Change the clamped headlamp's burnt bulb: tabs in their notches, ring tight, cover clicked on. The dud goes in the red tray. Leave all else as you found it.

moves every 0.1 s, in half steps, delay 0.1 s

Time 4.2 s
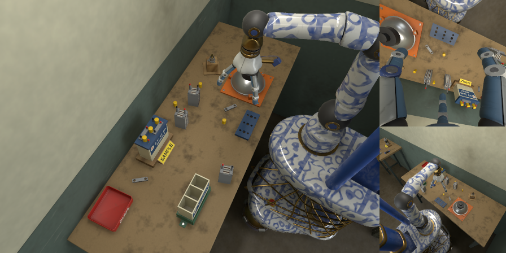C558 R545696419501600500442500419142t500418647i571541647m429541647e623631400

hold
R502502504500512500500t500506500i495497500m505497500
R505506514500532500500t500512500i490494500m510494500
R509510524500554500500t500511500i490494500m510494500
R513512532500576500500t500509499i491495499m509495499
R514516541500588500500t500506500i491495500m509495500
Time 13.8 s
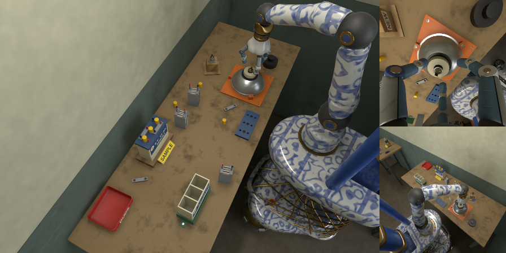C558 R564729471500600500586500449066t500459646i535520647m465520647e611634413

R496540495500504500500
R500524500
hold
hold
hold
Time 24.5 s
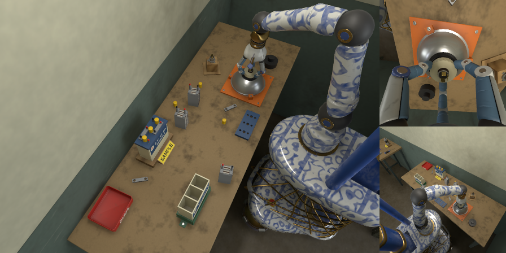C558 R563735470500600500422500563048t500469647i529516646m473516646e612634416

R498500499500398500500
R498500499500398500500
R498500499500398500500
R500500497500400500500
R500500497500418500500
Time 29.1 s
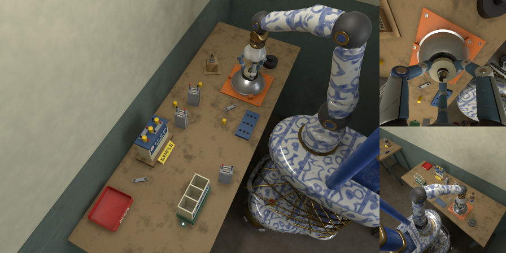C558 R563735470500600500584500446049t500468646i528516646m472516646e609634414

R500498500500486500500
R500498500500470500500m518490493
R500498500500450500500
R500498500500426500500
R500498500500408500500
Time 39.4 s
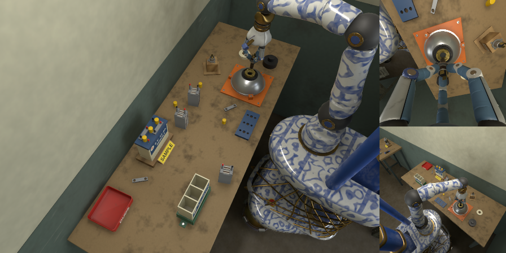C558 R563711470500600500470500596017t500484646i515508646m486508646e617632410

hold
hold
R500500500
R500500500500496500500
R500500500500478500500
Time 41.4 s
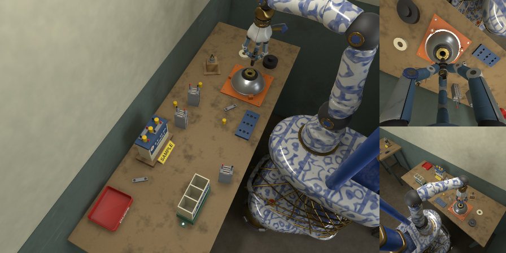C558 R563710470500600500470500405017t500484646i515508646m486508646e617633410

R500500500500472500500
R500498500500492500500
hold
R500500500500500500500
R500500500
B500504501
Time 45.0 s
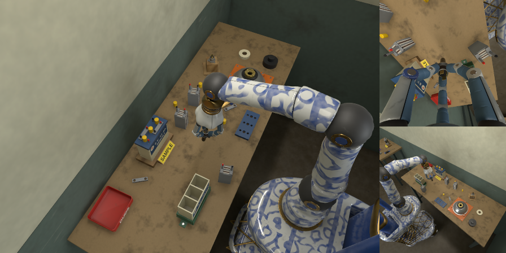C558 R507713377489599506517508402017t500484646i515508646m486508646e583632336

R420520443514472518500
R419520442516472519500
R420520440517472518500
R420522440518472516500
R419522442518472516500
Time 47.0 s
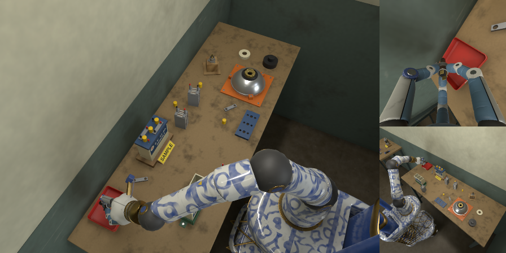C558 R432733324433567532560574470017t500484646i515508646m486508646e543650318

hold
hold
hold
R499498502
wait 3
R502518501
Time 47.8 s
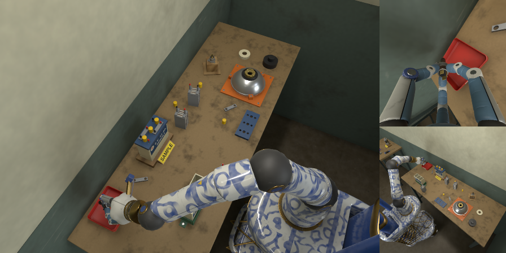C558 R432732324433567532560574470017t500484646i515508646m486508646e543650318

R502538501
R500548500
R500548500
R500538500
R500524500
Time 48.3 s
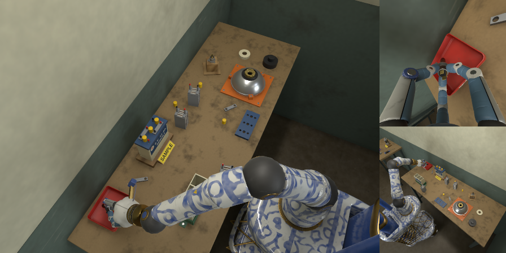C558 R432744324433567533560574470017t500484646i515508646m486508646e539654315

R501512498
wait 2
Rt500507497i490495495m509495495
Rt500502499i497498499m503498499
R500496500t500499500i501500500m499500500
Rt500499500i501500500m499501500
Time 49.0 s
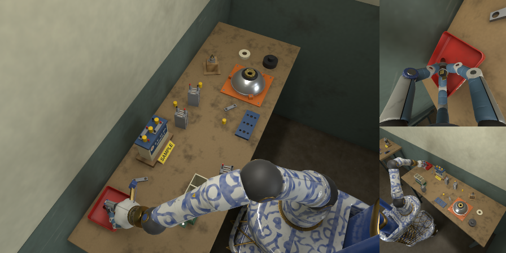C558 R432745324433567532560574470018t500484646i515508646m485508646e539655314

Rt500498500i501501500m498501500
R500496500t500498500i502501500m498501500
R500484500t500494500i505503500m495503500
R500468500t500491500i508505500m493504500
R500456500m494504500
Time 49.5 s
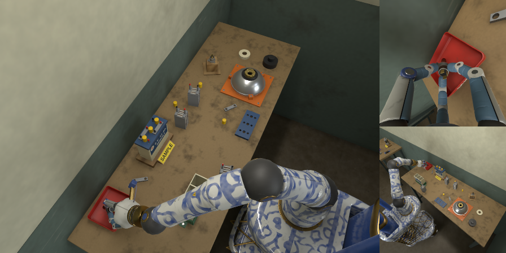C558 R432743324433567533560574470027t500479646i519510646m481510646e540653315

R502450501i504503500
R502456501
R500468500m499501500
R500484500
R500494500
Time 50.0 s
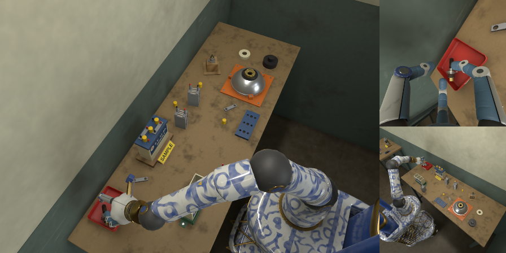C558 R432732324433567532560574470040t500472646i524514646m476514646e544650318

hold
hold
R500476503493506500500t500502500i498499500m502499500
R502450507484512498500m502498499
R513430522476520495500t500506499i493496498m507496498
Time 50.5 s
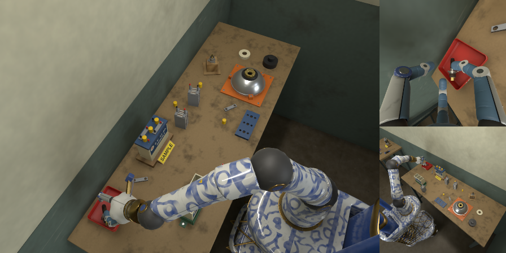C558 R432728324435569532559573465038t500473646i524514646m477514646e545648321

R523422540471526496500t500499500i501500500m499500500
R533432560468528496500t500504499i496498499m504498499
R542452577468530493500t500499500i501501501m498501501
R548474586469530492500
R552484591470532493500t500498501
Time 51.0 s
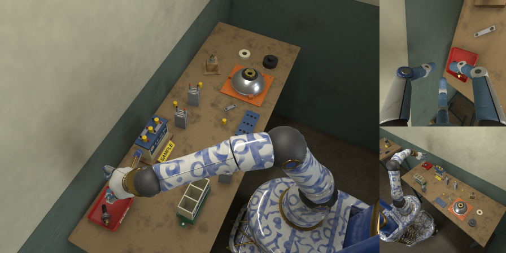C558 R441712339446580526549555433031t500476646i520512646m480512646e554642333

R553490592472534491500
R552492591473534490500
R550492590474534491500
R552492591476536489500
R552492591477536488500
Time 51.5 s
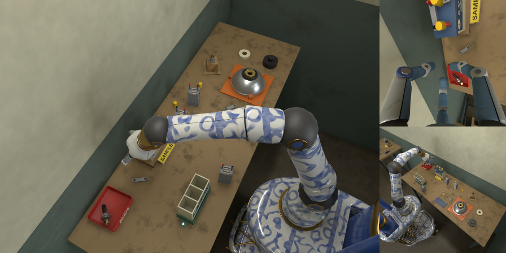C558 R455710364460590519527531409034t500475647i521512646m478512646e560640342

R550494593478536489500
R552492591478536489500
R552492591480538487500
R552492591482538487500
R552492591484538485500
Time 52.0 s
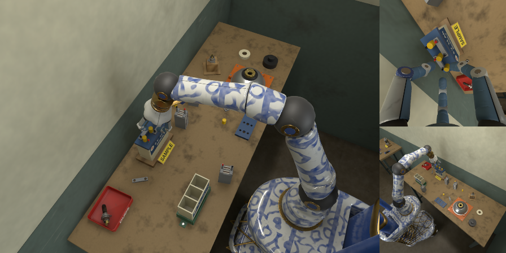C558 R469708390477597511495510401034t500475647i521513646m478512646e559643352

R552492591485538484500
R552496591486540485500
R552500591486540485500
R550508587489538484500
R540536573492530487500
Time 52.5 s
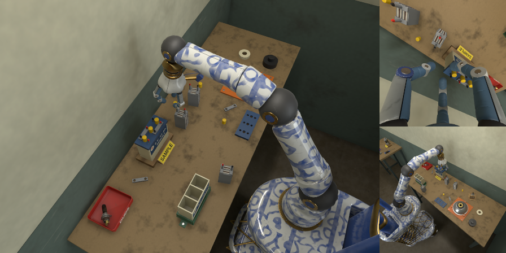C558 R484706415493600503459500409034t500475647i521513646m478512646e552654366

R530558553496522489500
R519558532
R506548512e494504501
R502526501500500500500
hold
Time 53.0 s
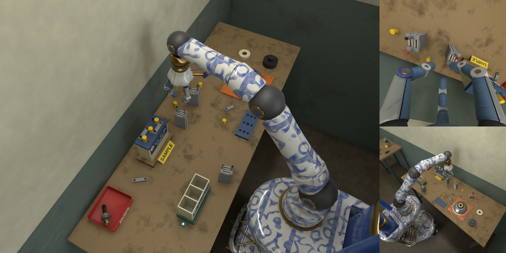C558 R490719425500600500447500415034t500475647i521513646m478512646e550658371

hold
hold
hold
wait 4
B500498500
R498500499 B500491500
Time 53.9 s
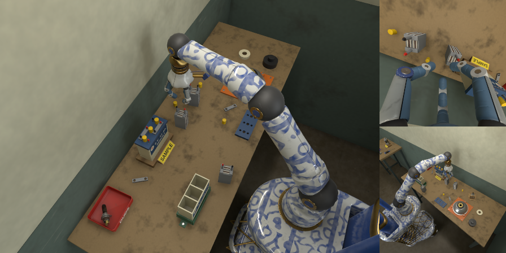C558 R490720425500600500447500415034t500475647i521513646m478512646e550658371

R500500500 B501481500
B501472500
B501464500
B501456500
B502450500
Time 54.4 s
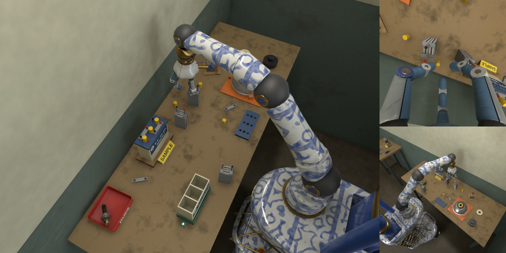C558 R497720440500600500447500415034t500475647i521513646m478512646e557658386

B502446500
B502443500
B501442500
B501443500
B502445501
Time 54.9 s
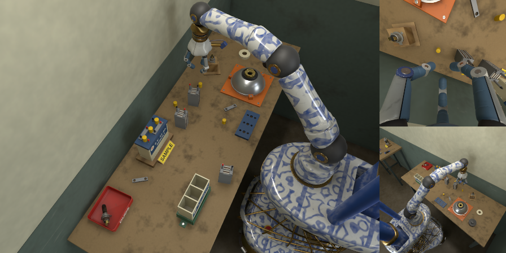C558 R510720469500600500447500415034t500475647i521513646m478512646e571658414

B502449501
B501454500
B501461500
B501469500
B501478500
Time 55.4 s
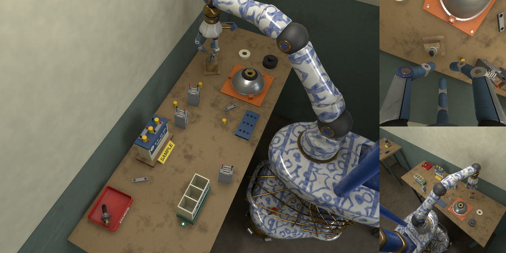C558 R520720490500600500447500415034t500475647i521513646m478512646e580658436

B501487500
hold
hold
hold
hold
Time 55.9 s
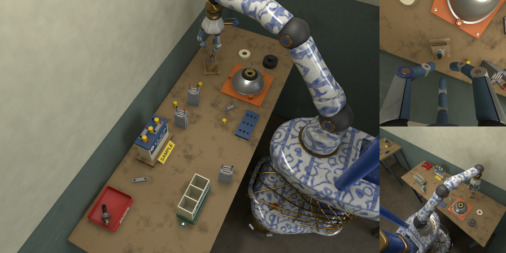C558 R521720493500600500447500415034t500475647i521513646m478512646e582658439

hold
hold
R503518502
R505538506
R507552510
R507560510
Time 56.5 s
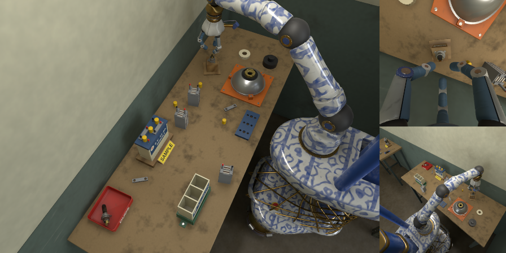C558 R522725494500600500447500415034t500475647i521513646m478512646e582658440

R505558506
R503550502
R502536501
R502522501t500503500i498499501m501499501
R500510500t500509500i494496501m506496501
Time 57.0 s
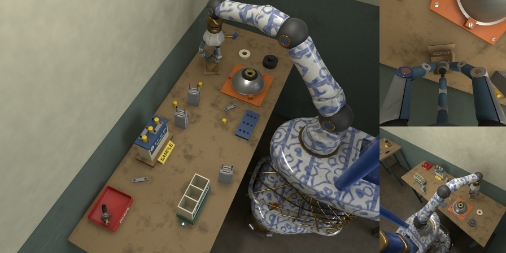C558 R523739495500600500447500415034t500475647i521513646m478512646e581660441

R500504500500502500500t500512500i490494500m510494500
Rt500511500i490494500m511494500
Rt500504498i494496497m506497497
Rt500506496i490494494m509495494
R500500500500498500500t500510493i485492490m514492490
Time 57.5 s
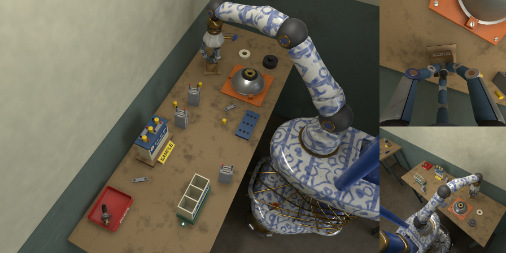C558 R523740495500600500446500416018t500484647i515508648m485509647e581660441

R500494500t500510495i486493492m513493493
R500488500m513493493
R500482500
R500474500
R500462500
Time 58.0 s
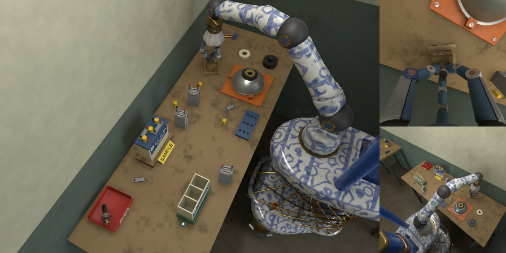C558 R523737495500600500447500415017t500485646i514508646m485508646e582659441

R500454500
R501452498
R501456498
R500466500
R500476500
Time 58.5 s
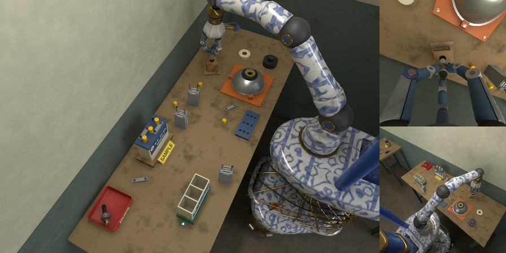C558 R523725495500600500447500415017t500485646i514508646m485508646e583658440

R500488500
hold
hold
hold
R503480500500506500500
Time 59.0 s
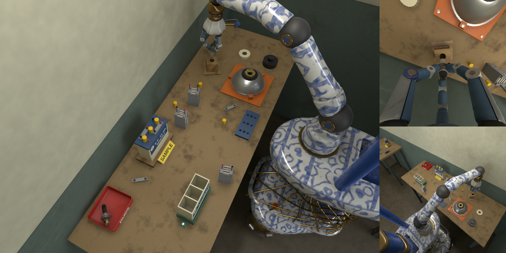C558 R523723495500600500447500415017t500485646i514508646m485508646e582658440

R508458496500512500500
R522440484500516500500
R540436473500522500500
R560454460500524500500
R574476451500524500500
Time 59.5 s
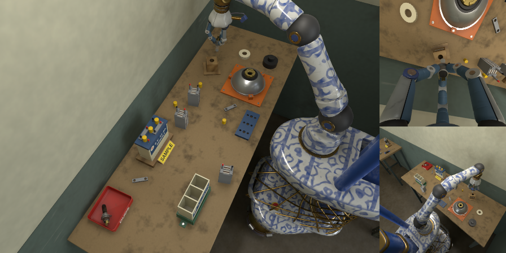C558 R531709490500600500433500426017t500485646i514508646m485508646e590649433

R580492447500526500500
R582498447498526499500
R582502447498524499500
R580504447498524499500
R572514451498524499500
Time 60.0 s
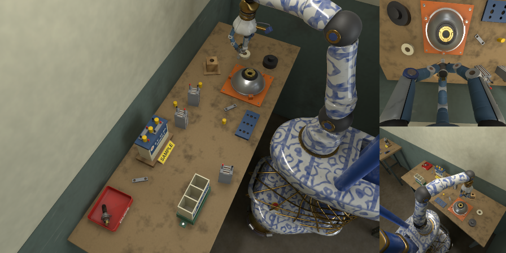C558 R554709475499600501417499444017t500485646i514508646m485508646e609635416

R559524462498524499500
R537532478500520497500
R516534489500514497500
R504522498
R500506500498502499500
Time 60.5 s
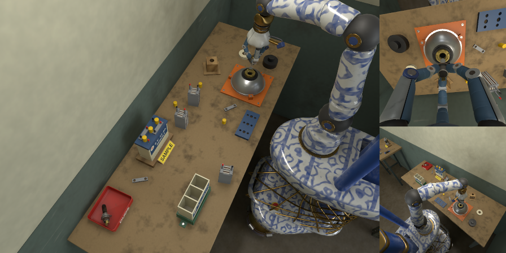C558 R563716470500600501410500457017t500485646i514508646m485508646e615633410

hold
hold
R502518501500498500500
R504536501498498499500
R502542501498498499500
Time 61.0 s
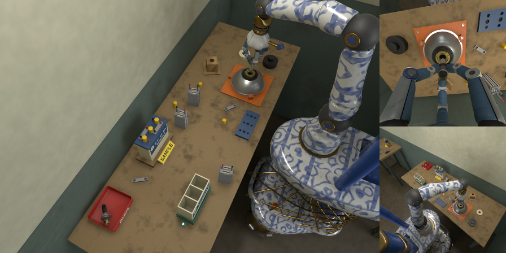C558 R563720470501600499410500457017t500485646i514508646m485508646e614634411

R500544500
R500544500500498500500m512492494
R499540502
R499528502
R500518500
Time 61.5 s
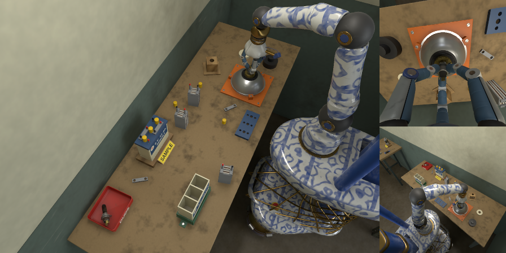C558 R563731470501600499410501456017t500485646i514508646m484508646e611635414

R500514500
R500512500
hold
R500502500
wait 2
Rt500505498i493496497m507496497
R500500500t500501500i499500500m501500500
Rt500499500i501500500m499500500
R500500500t500498500i501501500m499501500
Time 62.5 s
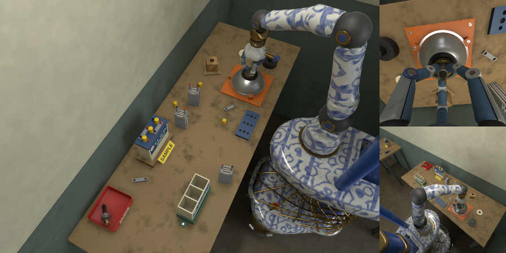C558 R563733470501600499410500456020t500483646i515509647m483508647e610635415

R500498500t500498499i502501499m498501499
R500494500t500501500i499500500m501499500
R502474501t500496500i504503500m496502500
R502454504t500489500i509505500m492505500
R502448521500490500500t500483500i514508500m487509500
R501456546500478500500t500481500i516509500m484510500
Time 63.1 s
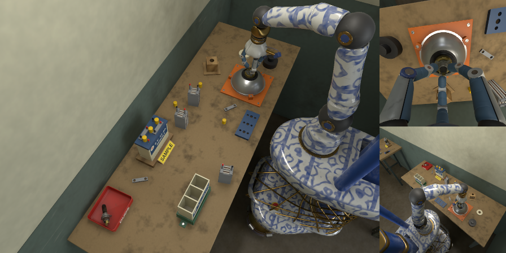C558 R563727471501600499411500455033t500476646i521512646m478511646e612634414

R502482574500466500500i513507500
R502508594500458500500
R501518606502454501500
R503520607502452501500i501501500m499501500
R505526604503452500500
